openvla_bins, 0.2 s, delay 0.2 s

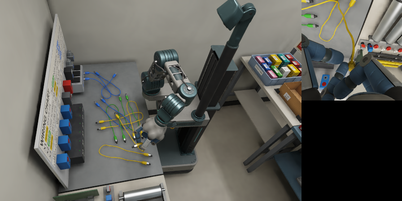R -35 197 927, -47 68 56, -26 50 -83, 34, tips 0 -31 128, -24 0 98, 0 21 154, -21 0 154. Base. Camera 1916, 10 -63 -77

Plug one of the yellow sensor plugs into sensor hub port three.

113 127 143 128 129 130 30 128 128 128 128 128 128 128 128 128 128 128 128 128 128 128
